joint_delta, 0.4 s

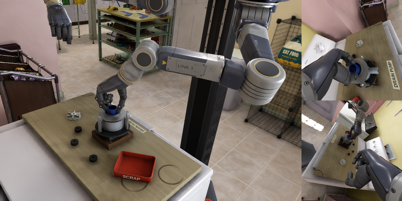R joints 68 93 -84 75 126 -84 -70, 480 -327 273, 0 0 -100, 22 98 0, 16, tips 17 25 107, 17 68 108, 6 43 74, -10 40 66, -22 39 60. L joints 30 71 -86 88 76 -57 -9, 505 1 146, 0 0 -100, -44 90 0, 27, tips 15 -25 124, 24 -67 125, 7 -66 124, -10 -40 61, -21 -40 55. Torso joints 723. Base. Camera 913 550 567, -64 -59 -49, -71 70 7

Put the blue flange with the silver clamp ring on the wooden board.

R501499499502499501500500t500499500i500500500m500500500r499500500l501500500 L496532520511526475511485t502486497i499508498m500506498r500499496l500500497 T501 B500500500
